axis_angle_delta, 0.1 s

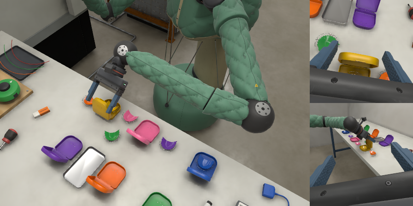R 636 -7 245, -3 100 -7, 95 5 29, 110. L 701 475 84, 69 43 -58, 53 -85 0, 88. Camera 754 1113 867, -24 -57 -79, -92 39 1

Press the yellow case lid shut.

right rotation: 0.73 -0.68 0.06 0.1
left position: 0.3 0.2 1.8; rotation: -0.37 0.60 0.71 0.1
